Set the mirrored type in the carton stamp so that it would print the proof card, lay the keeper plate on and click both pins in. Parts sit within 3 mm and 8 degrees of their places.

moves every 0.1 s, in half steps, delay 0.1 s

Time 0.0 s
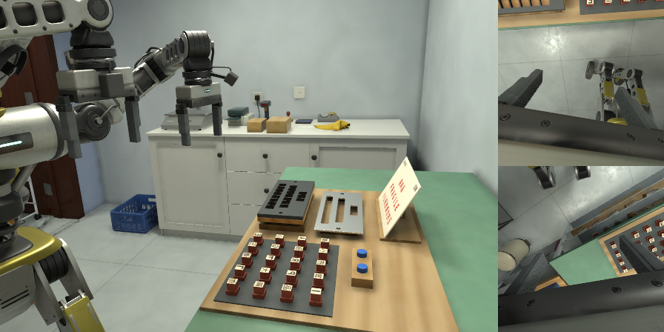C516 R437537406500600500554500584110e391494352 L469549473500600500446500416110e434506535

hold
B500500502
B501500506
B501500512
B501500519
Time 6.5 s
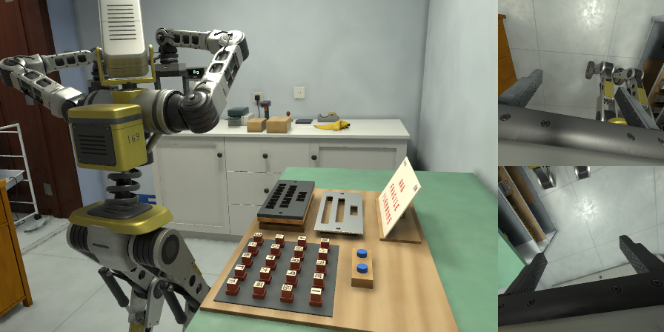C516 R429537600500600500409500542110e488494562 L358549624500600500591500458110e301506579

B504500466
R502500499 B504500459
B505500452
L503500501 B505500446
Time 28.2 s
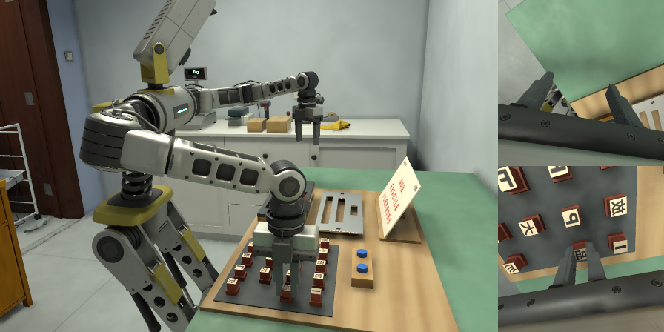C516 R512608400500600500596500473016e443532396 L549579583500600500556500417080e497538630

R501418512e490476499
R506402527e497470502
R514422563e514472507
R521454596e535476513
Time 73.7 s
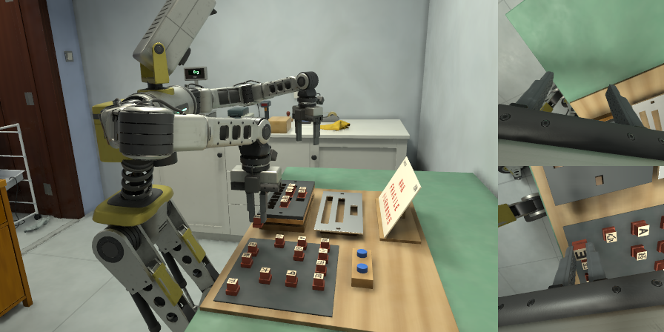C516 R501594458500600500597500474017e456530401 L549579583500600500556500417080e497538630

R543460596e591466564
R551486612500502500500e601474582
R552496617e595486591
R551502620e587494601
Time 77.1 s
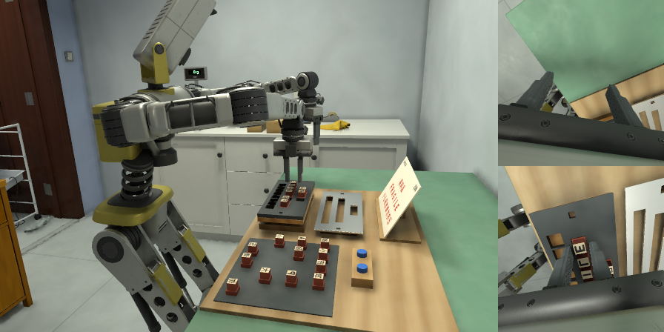C516 R529593521500600500596500473026e497528457 L549579583500600500556500417080e497538630

R507480392
R506498380
R506506376e460496411
R506506376
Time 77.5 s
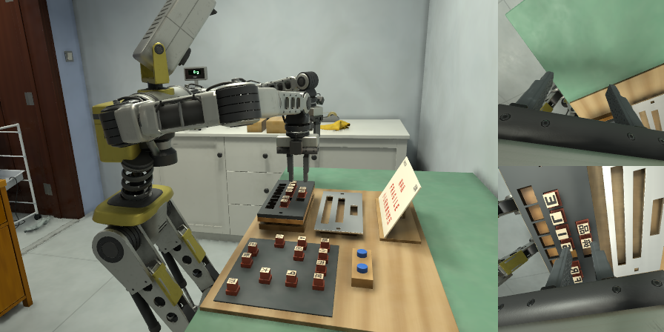C516 R531588499501600500596499473029e492525439 L549579583500600500556500417080e497538630

R507504375
R507506375498500501503
R507506377
R507506377
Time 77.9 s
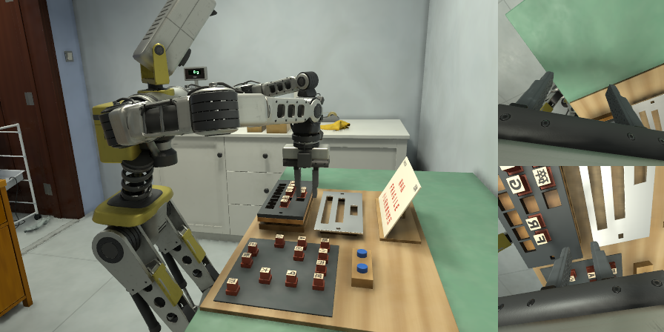C516 R532589472500600500596500473032e481526421 L549579583500600500556500417080e497539630

R507508377500500500500
R506512380
R505526400e471508474
R506540426e483510485
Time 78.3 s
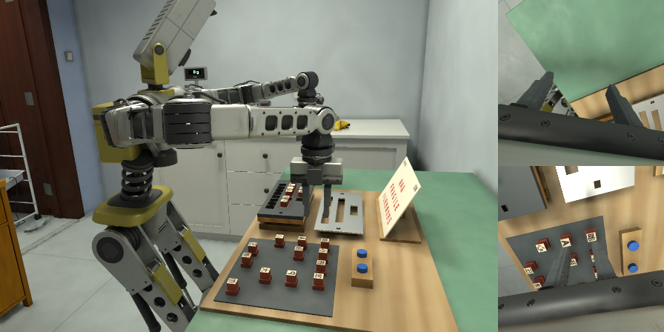C516 R534591445500600500596500473032e471529410 L549579583500600500556500417080e497539630

R503538455e492518491
R500530476e494516494
R501516490
R502504499
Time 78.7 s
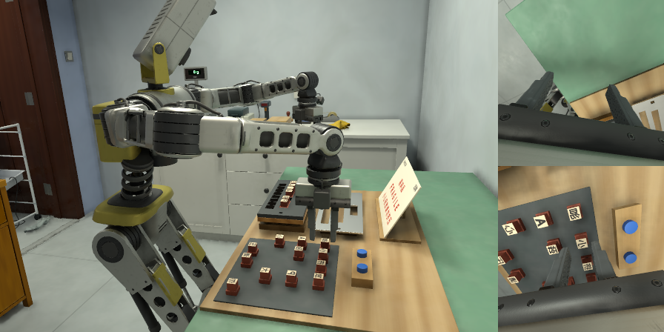C516 R535599433500600500596500473032e468532408 L549579583500600500556500417080e497538630

hold
hold
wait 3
R501498502
hold
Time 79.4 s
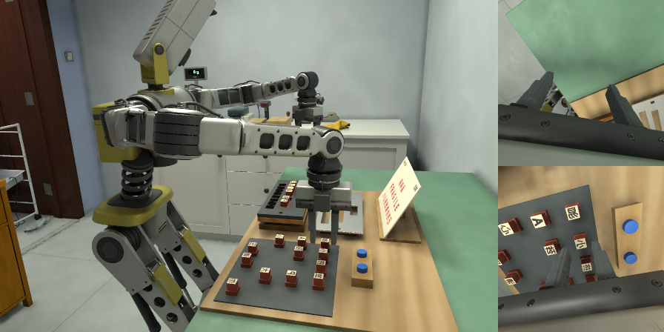C516 R535600433500600500596500473032e468532408 L549579583500600500556500417080e497539630

R501500502
hold
hold
R499520498
R499538498
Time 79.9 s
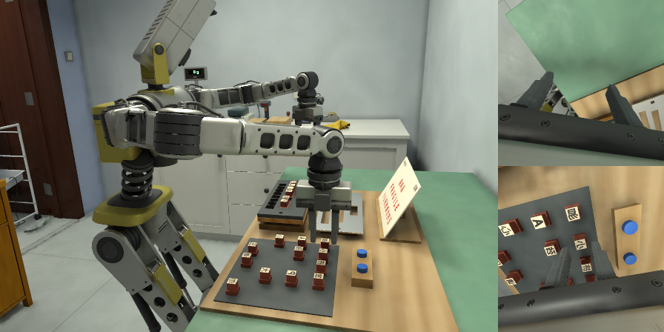C516 R535600433500600500596500473032e468532408 L549579583500600500556500417080e497539630

R499540498
R500532500
R500518500
hold
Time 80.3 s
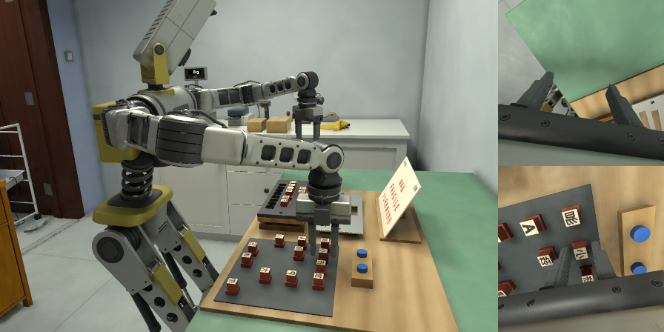C516 R535608433500600500596500473032e469535408 L549579583500600500556500417080e497539630

hold
R500500500500500500478
hold
hold
hold
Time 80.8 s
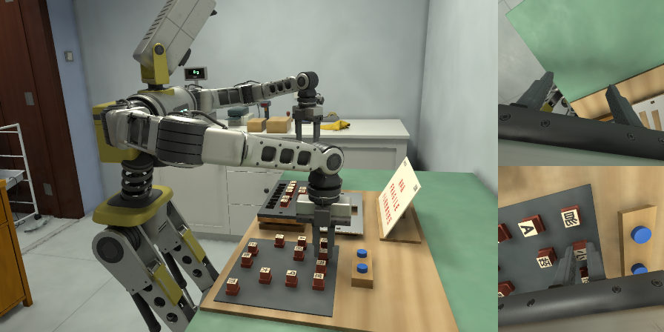C516 R535608433500600500596500473017e469536408 L549579583500600500556500417080e497539630

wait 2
R498474501500500500490
R498444501
R493414512
R486402529
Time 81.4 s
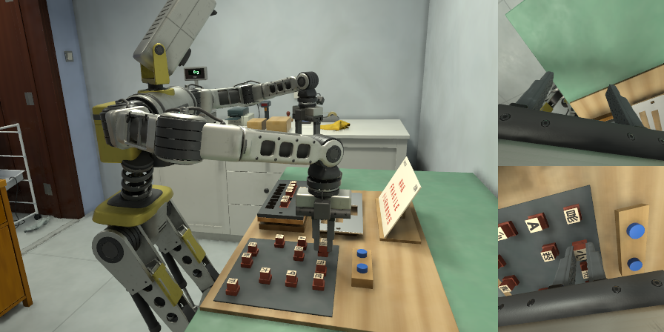C516 R535602433500600500596500473016e468533408 L549579583500600500556500417080e497539630

R469424562
R454458593e501472504
R445484609e509476511
R443496613
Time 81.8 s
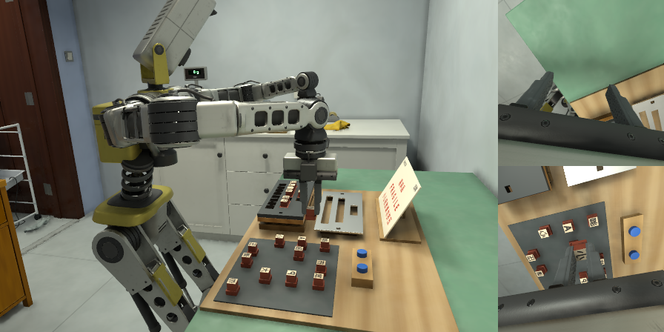C516 R528586446501600500596499473016e467526408 L549579583500600500556500417080e497538630

R443502613
R447504611
R452506597
R460510580
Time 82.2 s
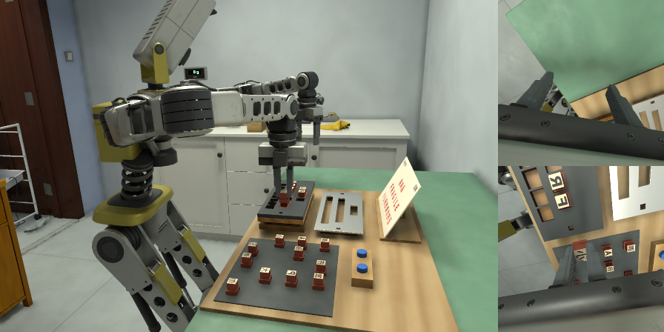C516 R516586470500600499596499473016e473524413 L549579583500600500556500417080e497538630

R472514555
R485518532
R493512514
R498504504
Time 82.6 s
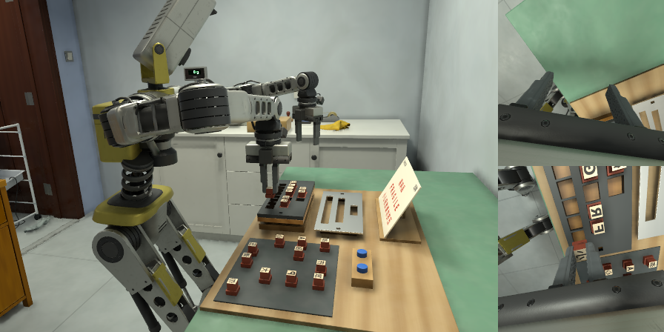C516 R509589483500600500596500473016e479524419 L549579583500600500556500417080e497538630

hold
hold
hold
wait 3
R500516500
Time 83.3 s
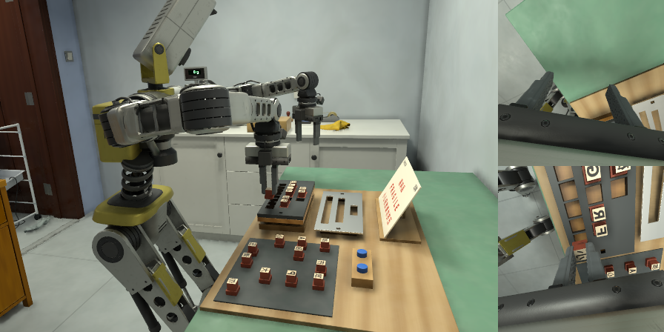C516 R509589484500600500596500473016e479524419 L549579583500600500556500417080e497538630

R500530500
R500532500
R500530500e504508502
R503524501
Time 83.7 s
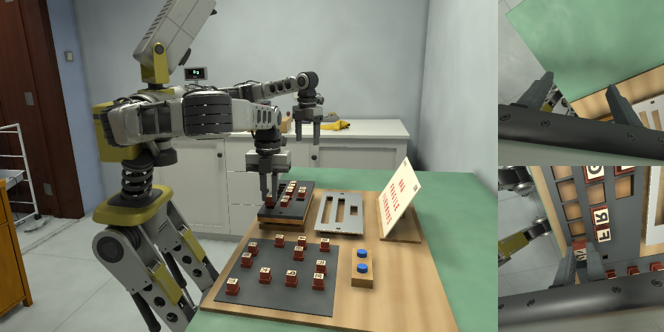C516 R509595484500600500596500473016e480527419 L549579583500600500556500417080e497538630

R503518501
R503512501
hold
hold
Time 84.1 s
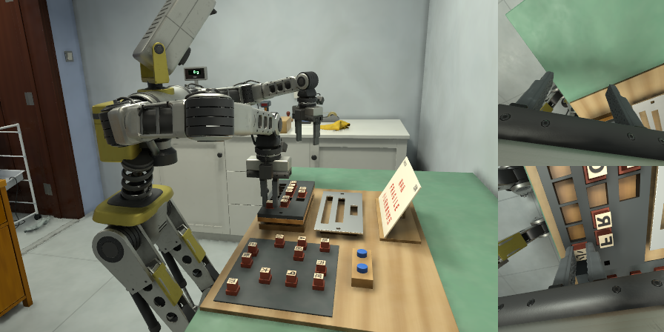C516 R509598484500600500596500473016e480528420 L549579583500600500556500417080e497538630

R502502499500500500510
hold
hold
hold
R500486500
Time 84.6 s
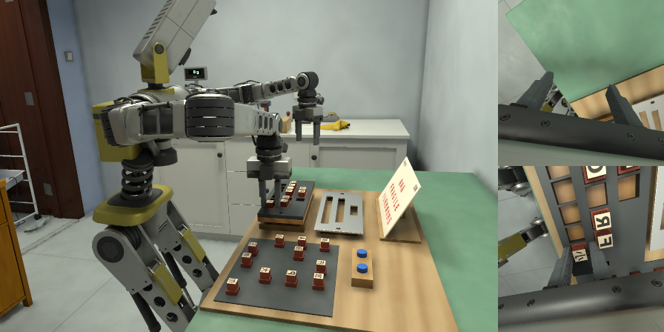C516 R509599484500600500596500473026e480528420 L549579583500600500556500417080e497538630

R502464499500498500500
R512452485500480500500
R528454459500450500500
R544470439500424500503
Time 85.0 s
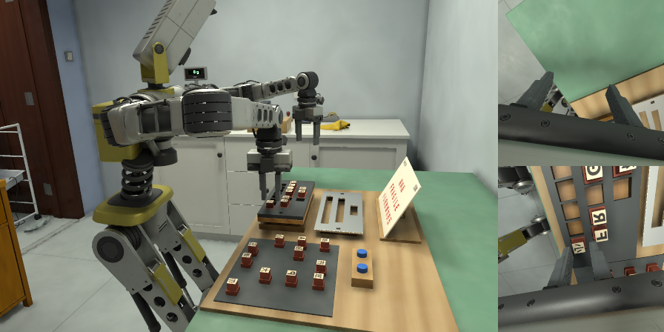C516 R511592483500600500598500479026e479525419 L549579583500600500556500417080e497538630

R551492429500410500500
R554506426500404500500
R555508424500404500500e486508486
R557508423500404500504
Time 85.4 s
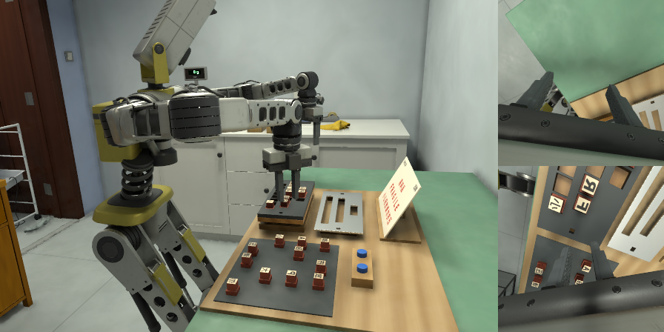C516 R521589468500600500591500542029e474527413 L549579583500600500556500417080e497538630

R557512423500404500500
R551522429499416498500
R542538441499438498500
R531542457497462499500
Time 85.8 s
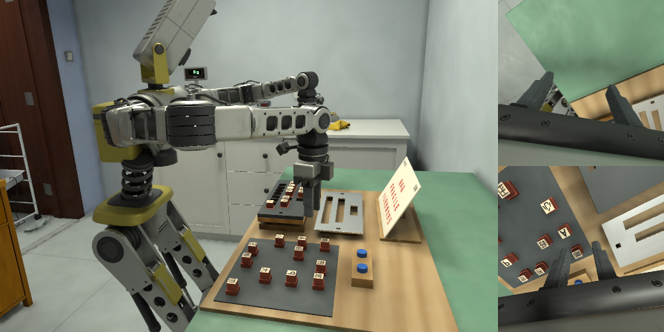C516 R533592451500600501544499590033e473530412 L549579583500600500556500417080e497538630

R519536475497482499500
R509522489500494500500
hold
hold
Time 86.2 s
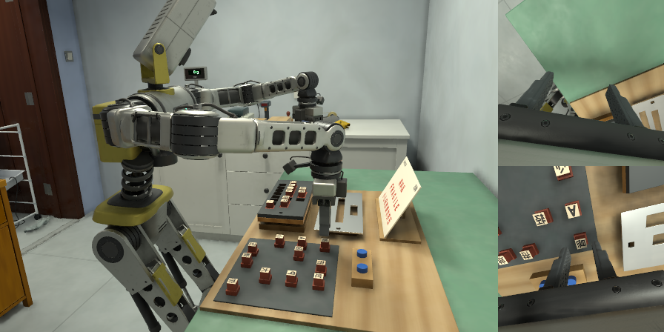C516 R538600445499600500527500596033e474534413 L549579583500600500556500417080e497538630

R500500500
hold
R500510500
R500528500
R500538500
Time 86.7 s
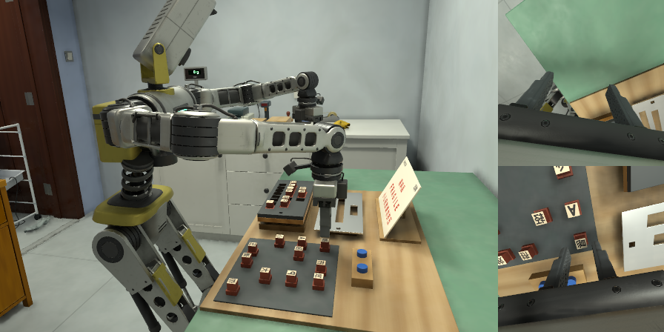C516 R538601445500600500527500596033e474534413 L549579583500600500556500417080e497538630

R500536500
R500524500
R500510500
hold
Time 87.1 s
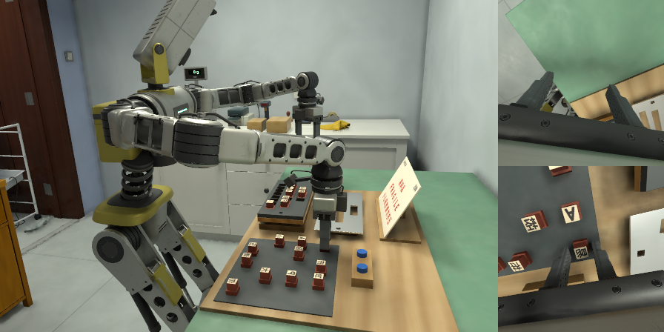C516 R538608445499600500527500596033e475538413 L549579583500600500556500417080e497538630

hold
R501500502499500498477
hold
hold
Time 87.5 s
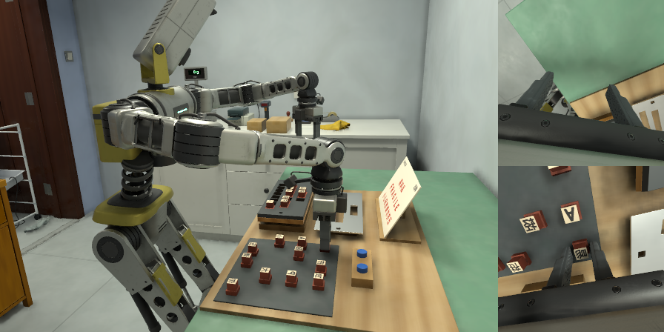C516 R538608445500600500527500596016e475538413 L549579583500600500556500417080e497538630

hold
hold
R500500500500500500490
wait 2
R500474500
R498444501501502502500
R497414514500514500500e497456499
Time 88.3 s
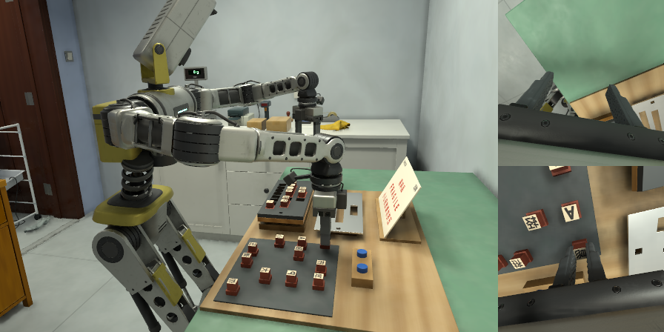C516 R538604445500600500527500596016e475537413 L549579583500600500556500417080e497538630

R495402532500530500500
R490424564500560500500
R486458591500586500500
R485484604500598500500
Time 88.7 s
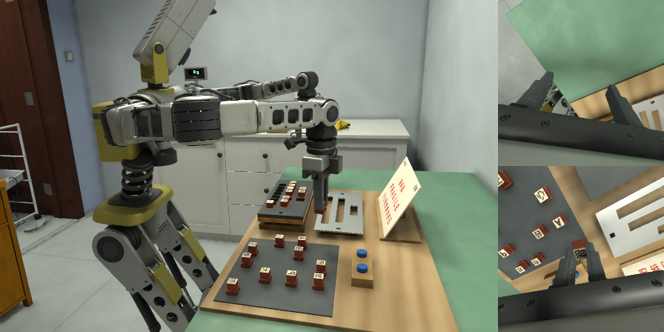C516 R537587455500600500558500581016e476528415 L549579583500600500556500417080e497538630

R485498607501602502500e533484543
R485502604503602501500
R486502601502600499500
R485506592500588500500
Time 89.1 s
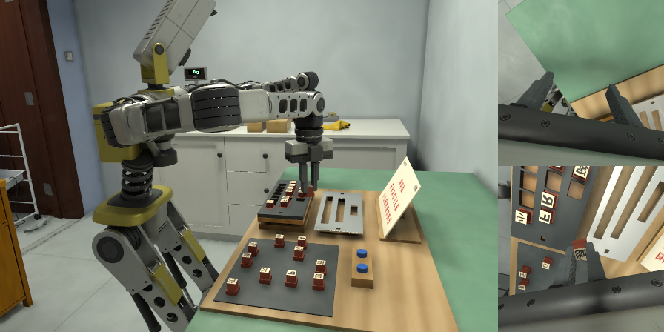C516 R533586478500600500598500519016e483525424 L549579583500600500556500417080e497539630

R489510580500572500500
R492514556500546500500
R496518534500520500500
R498512516502506499500
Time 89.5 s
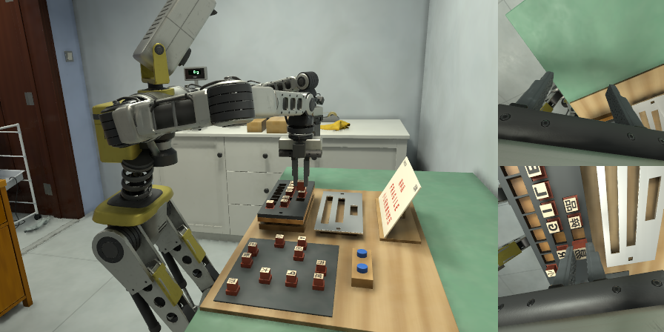C516 R531588493500600499597500474016e490524435 L549579583500600500556500417080e497538630

hold
hold
hold
R501516497
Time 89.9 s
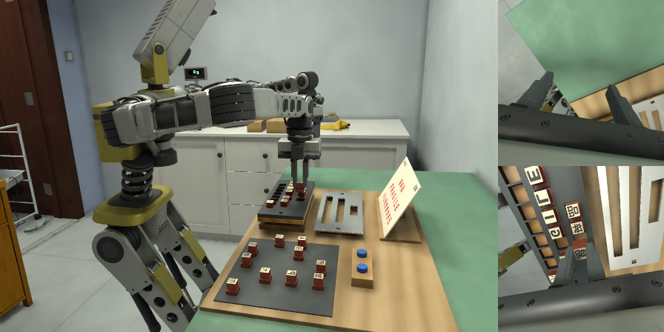C516 R531589495500600500596500473016e490525436 L549579583500600500556500417080e497538630

R501530497
R499532498
R500528500
R501526502
